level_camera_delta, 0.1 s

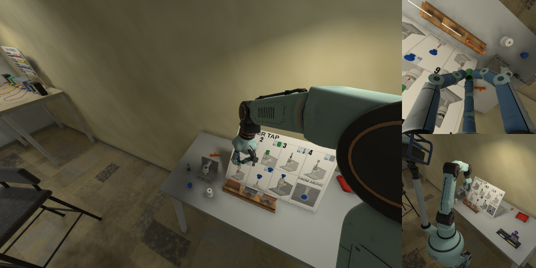R 173 480 384, 1 100 0, -92 1 39, 13, tips 0 -14 146, 14 7 146, -11 7 146. Base. Camera 666, 0 65 76, 100 0 0

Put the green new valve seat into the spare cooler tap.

R452518515500492501487t501507497i490495494m509495496 B500500500
